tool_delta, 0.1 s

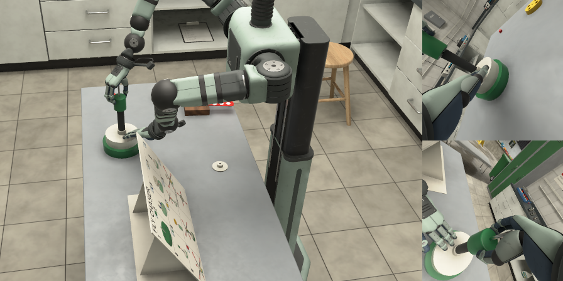R -281 1078 1614, 1 100 -1, -69 0 -72, 37, tips 13 13 104, 20 63 105, 6 61 105, -8 36 47. L -182 1245 1550, -6 100 4, 81 7 -58, 25, tips 47 -87 62, 23 -120 82, 4 -129 86, -15 -122 82. Base. Camera 1292, 2 61 79, 100 -4 0

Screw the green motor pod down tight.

R499497502500500549485t501509499i500493499m500495499r500499501 L499507511492500500485i500500500m499525519r500501500 B500500500
